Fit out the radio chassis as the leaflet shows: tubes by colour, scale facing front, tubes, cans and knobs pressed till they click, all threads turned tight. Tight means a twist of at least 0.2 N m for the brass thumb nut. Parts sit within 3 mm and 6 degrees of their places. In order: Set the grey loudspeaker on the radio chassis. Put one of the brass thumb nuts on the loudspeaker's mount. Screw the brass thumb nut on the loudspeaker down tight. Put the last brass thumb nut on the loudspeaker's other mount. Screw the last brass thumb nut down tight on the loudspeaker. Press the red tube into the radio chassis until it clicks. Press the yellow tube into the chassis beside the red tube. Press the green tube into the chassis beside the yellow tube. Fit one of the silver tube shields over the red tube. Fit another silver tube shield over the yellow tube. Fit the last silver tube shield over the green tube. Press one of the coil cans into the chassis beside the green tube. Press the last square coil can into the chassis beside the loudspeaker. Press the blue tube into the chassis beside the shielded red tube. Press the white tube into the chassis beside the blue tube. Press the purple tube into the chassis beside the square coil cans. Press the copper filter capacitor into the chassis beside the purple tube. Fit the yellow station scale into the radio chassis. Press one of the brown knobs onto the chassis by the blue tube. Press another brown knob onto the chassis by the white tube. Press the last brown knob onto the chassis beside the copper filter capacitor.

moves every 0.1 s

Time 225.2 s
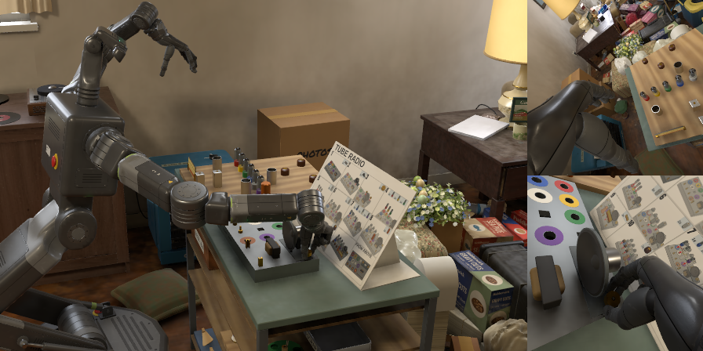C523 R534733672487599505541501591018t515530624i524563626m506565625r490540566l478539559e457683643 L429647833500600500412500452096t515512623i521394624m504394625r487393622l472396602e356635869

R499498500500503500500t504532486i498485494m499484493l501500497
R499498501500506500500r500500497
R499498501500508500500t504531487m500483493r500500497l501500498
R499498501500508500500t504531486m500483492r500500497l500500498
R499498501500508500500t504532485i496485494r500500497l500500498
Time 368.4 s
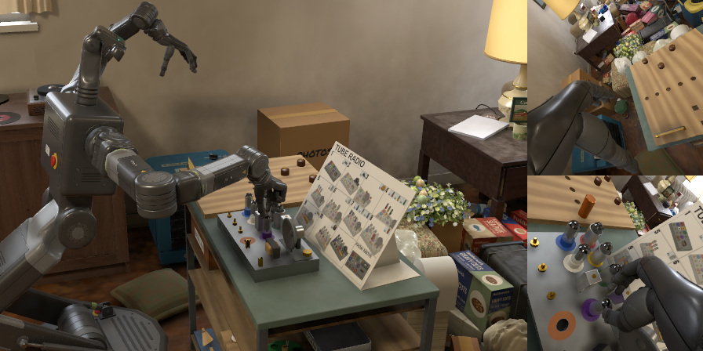C523 R506714703501600500551499586031t514523624i524569625m507570625r490542557l478541552e439669627 L429647833500600500412500452096t515512623i521394624m504394625r487393622l472396602e356635869

R499489544500503500500t501495500r500499504l501497504
R499497551500503500500r500499507l501498505e532503522
R499498552500503500500
R498497552500503500500r500499503
R497499551500504500500r500500501l500500501
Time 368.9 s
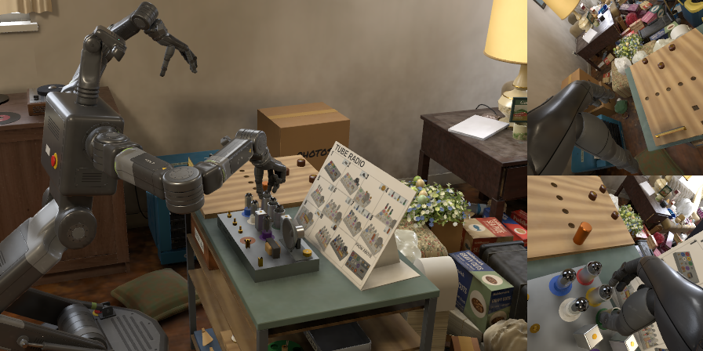C523 R506712729501600500556500583042t515518624i524575625m507575625r490540565l478539558e456671640 L429647833500600500412500452096t515512623i521394624m504394625r487393622l472396602e356635869

R498498551500504500500r500500501
R499498551500503500500
R499498552500503500500l501500501e527498540
R498498552500504499500
R498498551500504499500
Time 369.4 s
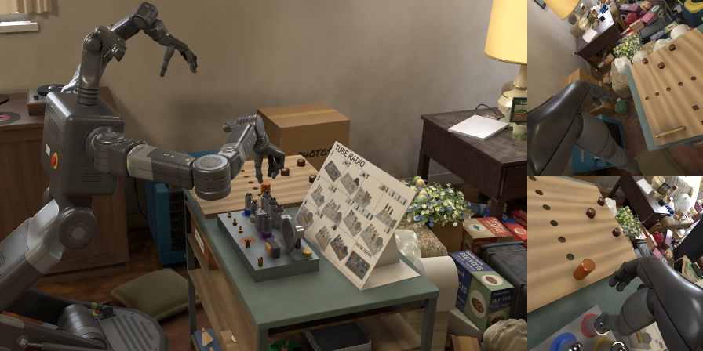C523 R506711754500600499561501579042t515518624i524575625m507575625r490540566l479539559e471671662 L429647833500600500412500452096t515512623i521394624m504394625r487393622l472396602e356635869

R498500549500503500500
R498509541501502500500
R499518530501502499500
R499522516
R499519504
